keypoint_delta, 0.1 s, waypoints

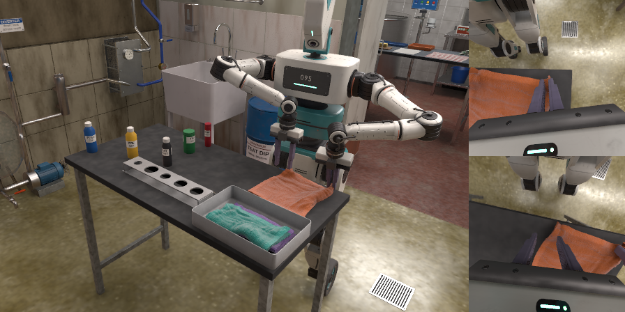R 230 737 1402, 0 100 -2, 83 -1 -56, 50. L 405 758 1270, 12 97 23, 88 0 -48, 9. Base. Camera 791, 1 45 89, 100 -3 0

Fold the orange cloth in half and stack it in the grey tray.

R509501497512500516508500510 L499500501493500503509500494 B500500500
